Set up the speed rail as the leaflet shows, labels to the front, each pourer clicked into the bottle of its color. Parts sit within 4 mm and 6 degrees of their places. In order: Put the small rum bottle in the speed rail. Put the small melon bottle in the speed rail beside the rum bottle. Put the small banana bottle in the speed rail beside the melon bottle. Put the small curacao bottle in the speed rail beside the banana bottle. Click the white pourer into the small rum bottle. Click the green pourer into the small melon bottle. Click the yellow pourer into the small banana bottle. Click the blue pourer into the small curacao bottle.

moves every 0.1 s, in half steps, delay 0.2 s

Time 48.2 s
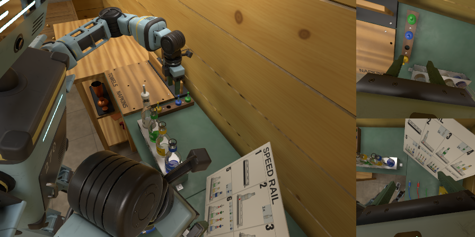C547 R500599289531591529569500428110e449584212 L496644431499600499545500411060e431587472

L551586553
L533582534
L518570517
L508550506
L504532501
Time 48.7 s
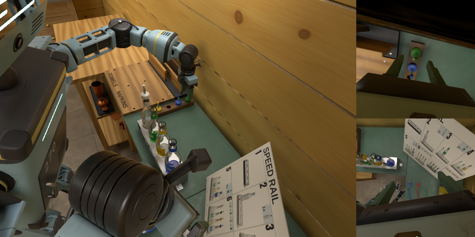C547 R500599289531591529569500428110e449584212 L511667447499600500545500411060e438597467

L501516498
hold
hold
L500500500500500500460
L500496500500500500460
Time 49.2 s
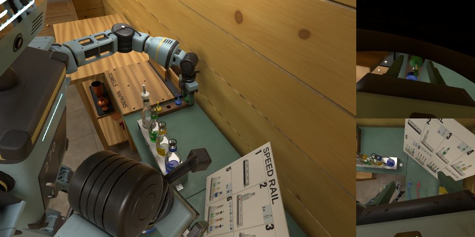C547 R500599289531591529569500428110e449584212 L512675448500600500545500411060e439600466

L500484500500500500460
L499466497498500499463e497478505
L494438487
L486412474
L477402456
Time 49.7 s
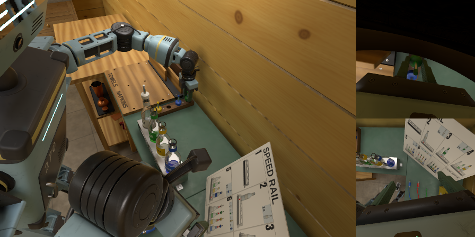C547 R500599289531591529569500428110e449584212 L512671447500600500545500411030e439598466

L465406436
L457416419e492458502
L452428409e498462496
L450436405e504464491
L450436402
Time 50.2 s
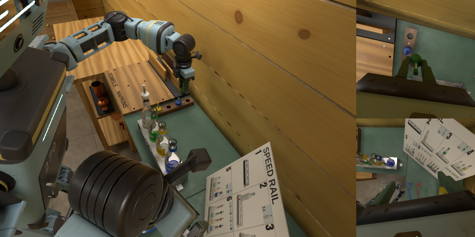C547 R500599289531591529569500428110e449584212 L504647433501600500545499411030e435587469

L450436402
L450436402
L448436401
L449438404e525456462
L449450406e523452455
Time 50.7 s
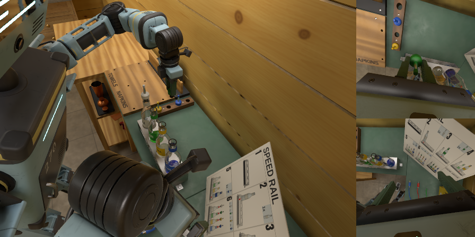C547 R500599289531591529569500428110e450584212 L491629408500600500545500411030e438578464

L455466413
L466482435
L479494460
L490500482
hold
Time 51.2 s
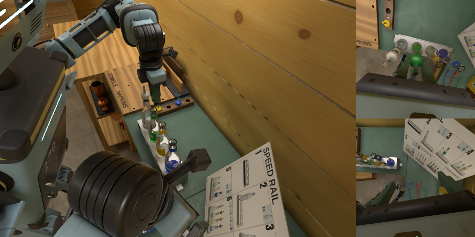C547 R500599289531591529569500428110e449584212 L478618384500600501545500411030e445568453

L500500500
hold
L500502500
L498510496
L496520495
L497526498
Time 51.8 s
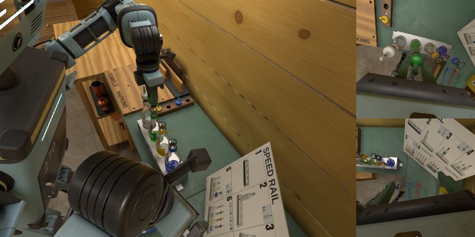C547 R500599289531591529569500428110e449584212 L477618382500600500545500411030e446568452

L498526499
L500524500
L500524500
L500524500
L500522500
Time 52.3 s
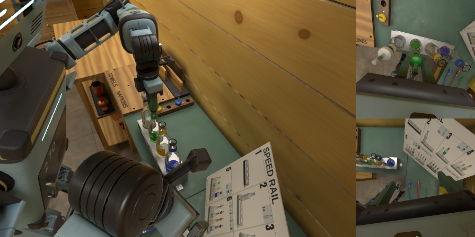C547 R500599289531591529569500428110e449584212 L476624381500600500545500411030e447570452

L502518501
L502520501
hold
hold
L501508503
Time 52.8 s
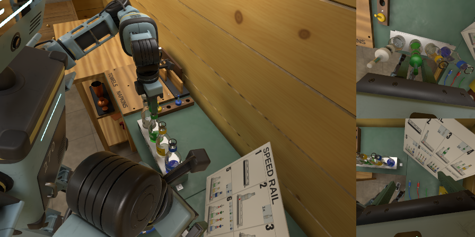C547 R499599289531591529569500428110e449584212 L476626381500600500545500411030e447572452

L501498503
L502496501
L500496500
hold
hold
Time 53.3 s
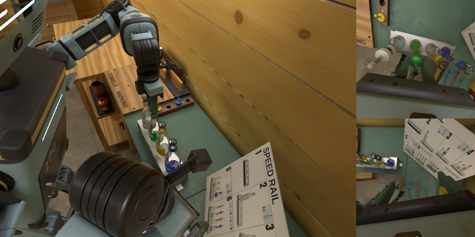C547 R500599289531591529569500428110e449584212 L476626381499600500545500411030e447572453

hold
L500500500500500500531
L502498501
L504490505
L510480514
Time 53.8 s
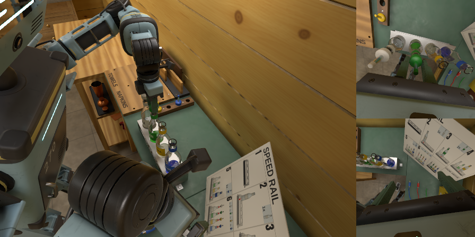C547 R500599289531591529569500428110e449584212 L476626381500600500545500411038e447572453

L523478534e485492516
L532484557e477500528
L529506584e465516546
L518532603e453532560
L497548610e439542570
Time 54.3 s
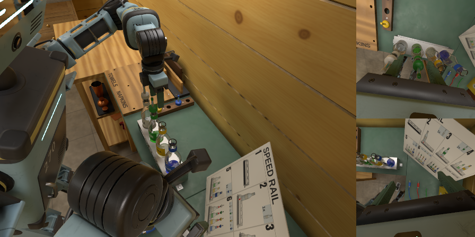C547 R500599289531591529569500428110e449584212 L481621388500600500545500411061e444571456

L477554604e430544569
L468566596e429544561
L469578583e434544550
L479598565e451546535
L486610546e470542521
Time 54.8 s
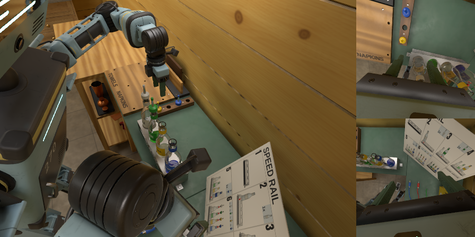C547 R500599289531591529569500428110e449584212 L479634416500600499545499411061e427581473

L493612532
L497606522
L497590515501500498500
L499572509
L501548503
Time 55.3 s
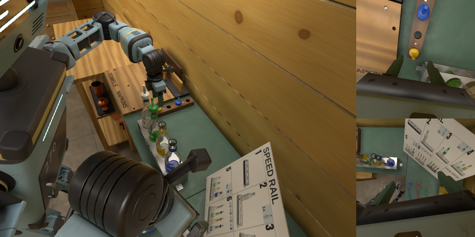C547 R500599289531591529569500428110e449584212 L475663428500600499545500410061e419593479

L500530500
hold
hold
L500500500
hold
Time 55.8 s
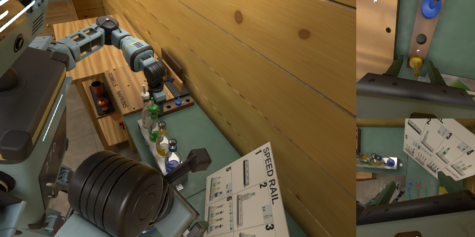C547 R500599289531591529569500428110e449584212 L475675429500600500545500411061e420598479

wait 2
L500500500500500500460
L500500500500500500460
L500500500500500500460
L500500500500500500460
hold
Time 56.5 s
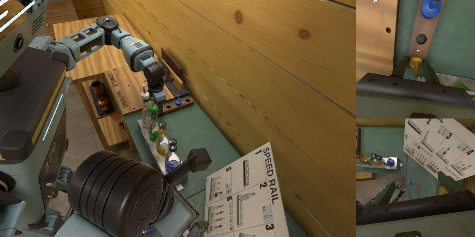C547 R500599289531591529569500428110e449584212 L475675429500600500545500411034e420598479

hold
L501492498
L501476498
L502448497e497476501
L504418493e497466501
L507394486e501462498
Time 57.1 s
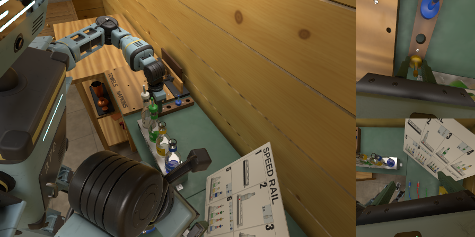C547 R500599289531591529569500428110e449584212 L475672429500600500545500411030e419597479

L512382479e510456492
L519382467
L527390448
L532412426
L540430404e576452440
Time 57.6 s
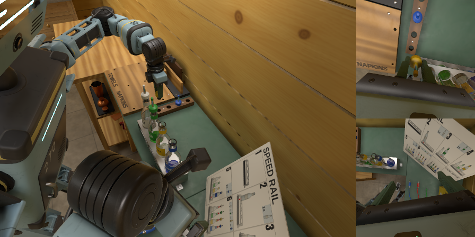C547 R500599289531591529569500428110e449584212 L478644424501600500545499411030e422586477

L537448390
L529454383
L519456381
L507460380e558464416
L499468382e545462414
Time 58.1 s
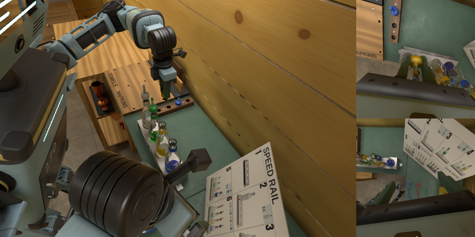C547 R500599289531591529569500428110e450584212 L487625398500600501545501411030e442575460

L490476388
L489488409
L490494438497500501500
L494498470
L498500489
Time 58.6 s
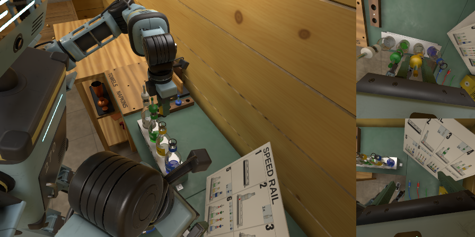C547 R500599289531591529569500428110e449584212 L487618368500600501545501411030e454567438

hold
hold
hold
L498508499
L495518497
L497522498
